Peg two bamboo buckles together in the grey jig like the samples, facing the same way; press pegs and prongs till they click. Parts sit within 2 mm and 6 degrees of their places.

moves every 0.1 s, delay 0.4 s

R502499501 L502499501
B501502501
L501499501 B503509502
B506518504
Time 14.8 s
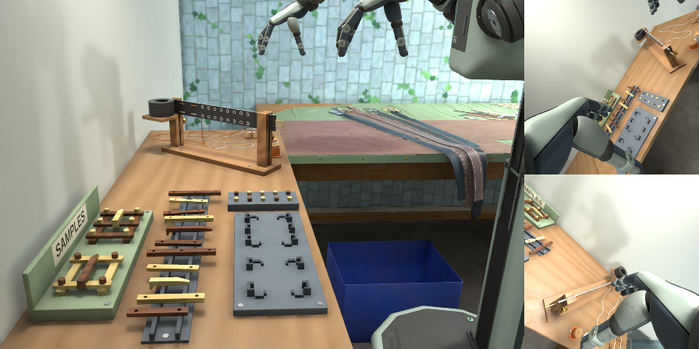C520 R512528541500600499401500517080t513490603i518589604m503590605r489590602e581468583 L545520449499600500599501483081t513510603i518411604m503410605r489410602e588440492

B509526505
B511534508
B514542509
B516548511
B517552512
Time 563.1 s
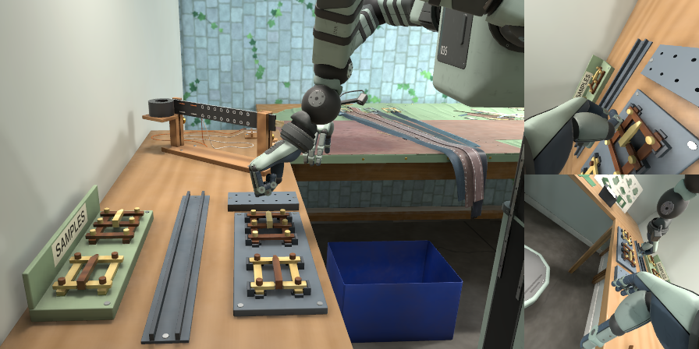C520 R535586515500600500461500408080t513490603i518589604m503590605r489590602e580503584 L501589447501598480600501509000t529445586i517465553m504466554r492468550e529483432

L500502498503518501500
L500502498502518500500
L500502497502518500500
L500502497502518501500
L500502497503519501500
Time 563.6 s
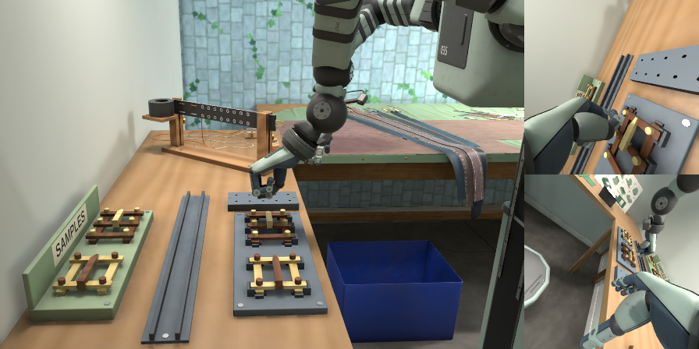C520 R535586514500600500461500408080t513490603i518589604m503590605r489590602e580503584 L500590446494599484597502477000t529445586i517465553m504466554r492468549e527480424

L500502498503519501500
L500502498502519501500
L500502498502518501500
L500502498503518500500
L500502498503519500500
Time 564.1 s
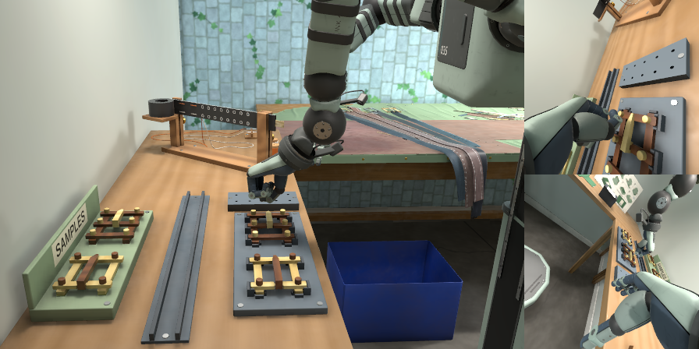C520 R535586514500600500461500408080t513490603i518589604m503590605r489590602e580503585 L500591445489599491584505447000t529445586i517465553m504466554r492468549e526479412

L500502497502519501500
L500502497502518501500
L500502498503518501500
L499502498503518501500
L499503498502519501500
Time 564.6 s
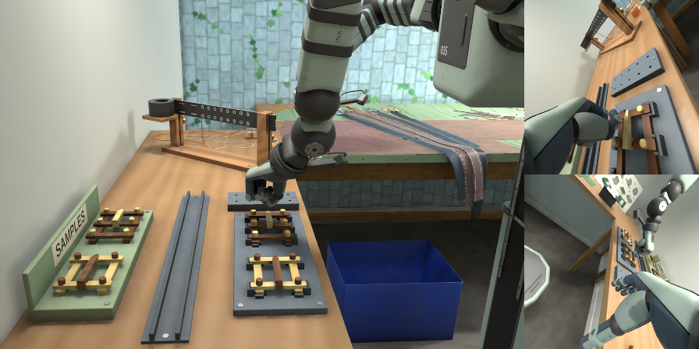C520 R535586514500600500461500408080t513490603i518589604m503590605r489590602e580503585 L499593445486599499562508422000t529445586i517465553m504466554r492468549e525481403

L499503497502519500500
L500502497503518500500
L500502498503517501500
L500502498502514501500
L500501498501511500500
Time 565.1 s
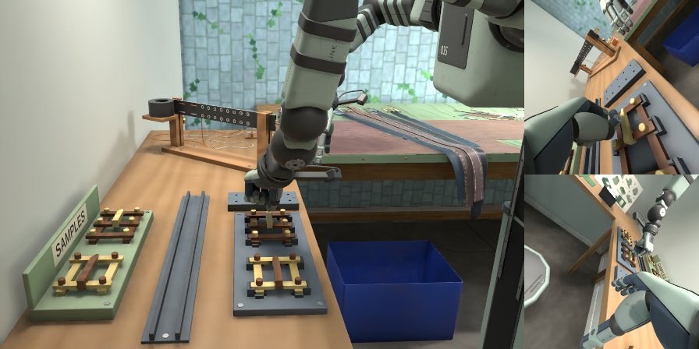C520 R535586514500600500461500408080t513490603i518589604m503590605r489590602e580503585 L498594445486599508532512406000t529445586i517465553m504466554r492468549e524485398

L500500499501508500500
L501500499501505500500
L501501499
L501502499
L501503499
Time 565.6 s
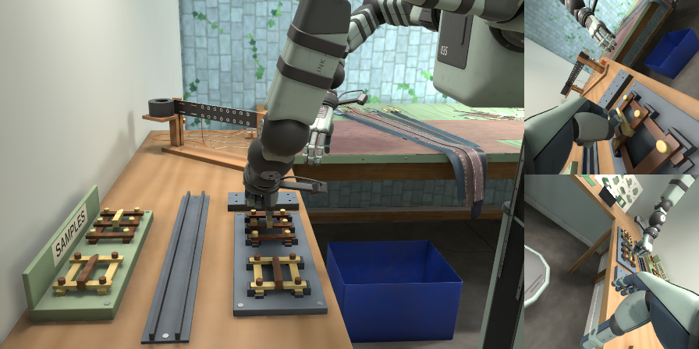C520 R535586514500600500461500408080t513490603i518589604m503590605r489590602e580503585 L498595444489598514506515401000t529445586i517465553m504466554r492468549e523490397

L501503499
L501502499
L501503499
L501504498
L501506498t499501500
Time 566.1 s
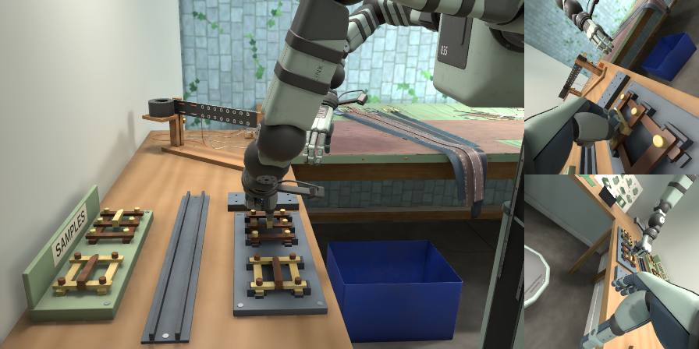C520 R535586514500600500461500408080t513490603i518589604m503590605r489590602e580503585 L498596444489598515503516401000t529445586i517465553m504466554r492468549e523492397

L501507498
hold
Lt499503503
hold
L501506498t499504503
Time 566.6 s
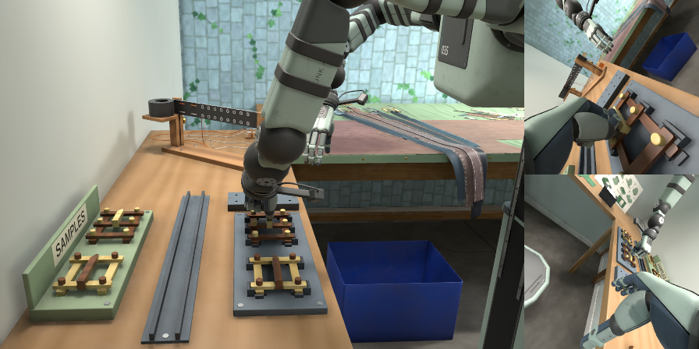C520 R535586514500600500461500408080t513490603i518589604m503590605r489590602e580503585 L498597443489598516503516401000t529443584i517465553m504466554r492468549e523493396

Lt499504504
Lt499505504
L501507498
L502508498t499505505
hold
L501508498t498505505
L501509498t499506505
Lt498506506
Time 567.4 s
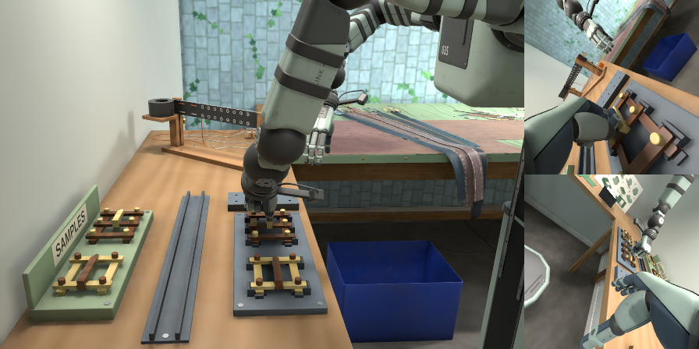C520 R535586514500600500461500408080t513490603i518589604m503590605r489590602e580503584 L498597443489598516503516401000t529443583i517465553m504466554r492468549e523493396

hold
Lt498507506
hold
L501507498t499507506
L501504499
L500500500t499508507
L500496500
L501494497t498506505
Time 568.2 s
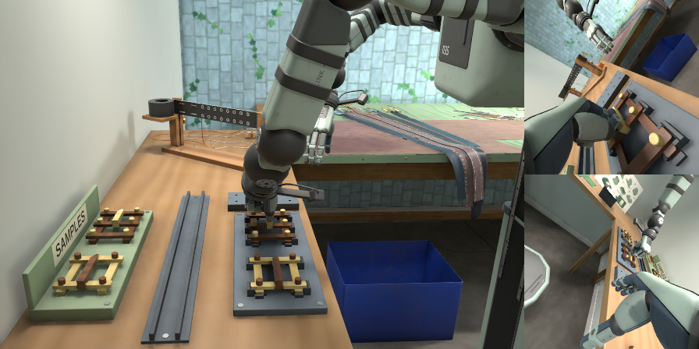C520 R535586514500600500461500408080t513490603i518589604m503590605r489590602e580503584 L498597443490598516503516401000t529443583i517465553m504466554r492468549e523494396

L502496493
L502498484t501498498
L503499470t501495496
L503499458t501494496
L504500452t501496497
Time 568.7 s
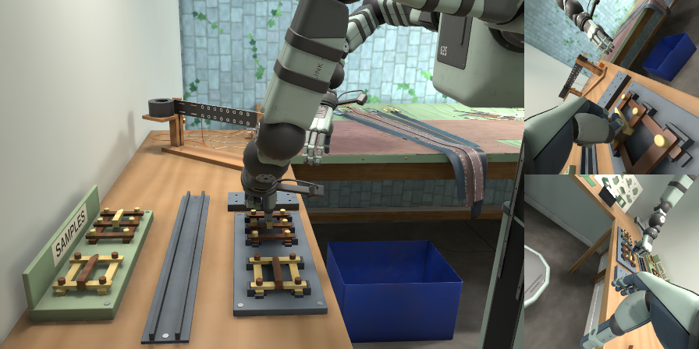C520 R535586515500600500461500408080t513490603i518589604m503590605r489590602e580503585 L498596443489598515503516401000t527451590i517465553m504466554r492468549e523491397

L504500449
L504500448
L504500450
L504501451
L504500458
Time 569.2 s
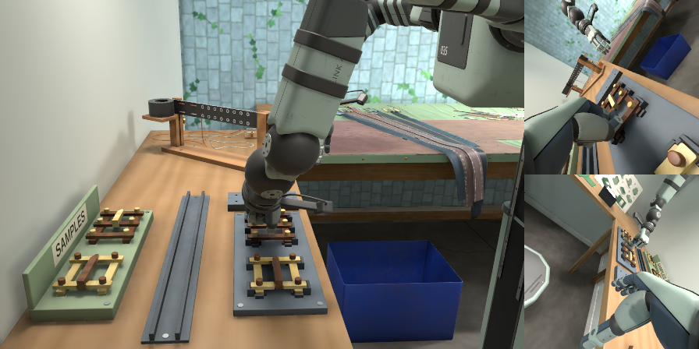C520 R535586514500600500461500408080t513490603i518589604m503590605r489590602e580503585 L499595424489598515503516401000t529446586i517465553m504466554r492468549e525491387

L503500467
L502500478
L501500488
L501500496
L501501499
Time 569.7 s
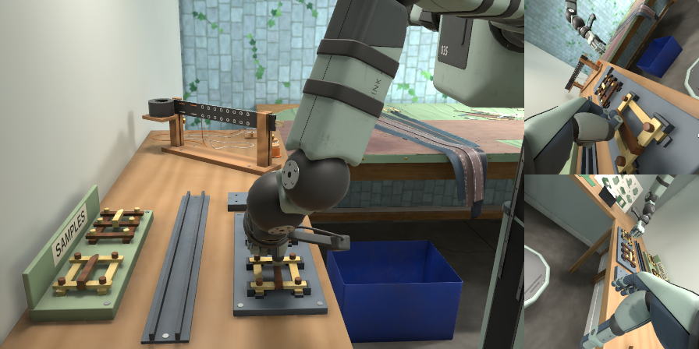C520 R535586514500600500461500408080t513490603i518589604m503590605r489590602e580503585 L500595400489598516503516401000t529446586i517465553m504466554r492468549e530493373

L501503500
L501503500
L501503499500499501500
L501503499
L502505499
